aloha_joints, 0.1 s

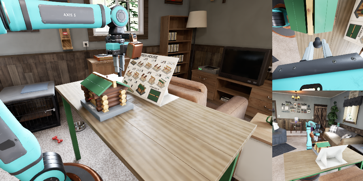R joints 4 -19 108 -1 91 71, 455 -28 245, 0 -1 -100, 97 26 0, 26. Camera 77 -614 405, 59 72 -37, 77 -64 -2
[0.066, -0.337, 1.893, -0.010, 1.585, 1.244, 0.24]

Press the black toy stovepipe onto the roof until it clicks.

[-0.069, -0.362, 1.890, -0.001, 1.615, 1.378, 0.18]
